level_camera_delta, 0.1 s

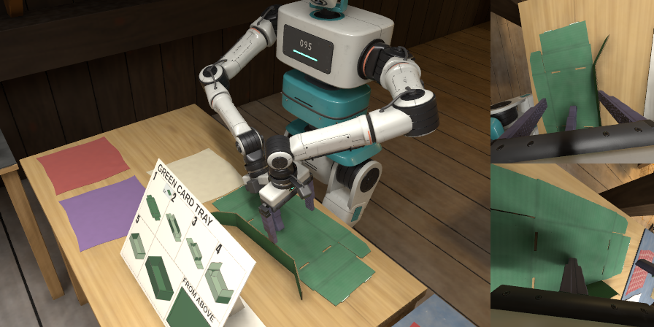R 96 904 924, 33 85 -40, 55 -52 -65, 0. L 122 814 848, 18 97 16, -74 24 -63, 128. Base. Camera 920, 0 59 81, 100 0 0

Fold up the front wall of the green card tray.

R498520500503500502501 L507502499499500501500 B500500500
